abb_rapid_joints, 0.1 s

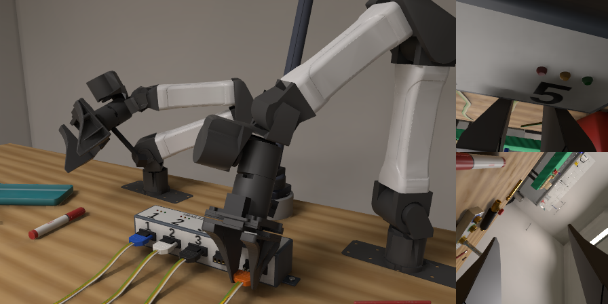R joints -50 -71 164 23 37 18, 266 -320 925, 96 10 -27, 9 78 62, 75. L joints 40 -3 130 34 109 43, 301 134 828, 45 5 -89, -12 99 -1, 31. Camera 763 440 1163, -78 -57 -25, -59 81 0
T_ROB_R: MoveAbsJ [-49.8,-70.8,164.4,23.0,37.1,18.4], vmax, fine, tool0;
T_ROB_R: g_MoveTo 75.0;
T_ROB_L: MoveAbsJ [39.6,-2.7,129.6,33.6,108.8,43.5], vmax, fine, tool0;
T_ROB_L: g_MoveTo 31.1;

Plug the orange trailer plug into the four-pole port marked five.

T_ROB_L: MoveAbsJ [40.2,-3.9,131.0,32.3,109.7,44.0], vmax, fine, tool0;
T_ROB_L: g_MoveTo 21.0;
